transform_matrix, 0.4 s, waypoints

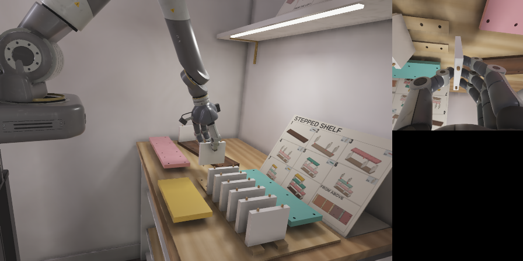R 621 27 140, 33 -2 -94, 10 99 2, 8, tips 0 -18 175, 30 13 178, 0 13 177, -30 13 178. Base. Camera 122 -715 419, 48 84 -25, 88 -48 6
matrix: -0.938 0.099 0.333 0.621 0.099 0.995 -0.019 0.027 -0.333 0.015 -0.943 0.140; gripper: 0.008; thumb: 0.000 -0.018 0.175; index: 0.030 0.013 0.178; middle: 0.000 0.013 0.177; ring: -0.030 0.013 0.178
base: 0.000 0.000 0.000

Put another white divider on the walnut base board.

matrix: -0.941 0.012 0.337 0.675 0.021 0.999 0.024 0.160 -0.336 0.029 -0.941 0.151; gripper: 0.000; thumb: 0.000 0.011 0.161; index: 0.030 -0.002 0.171; middle: 0.000 0.000 0.172; ring: -0.030 -0.002 0.171
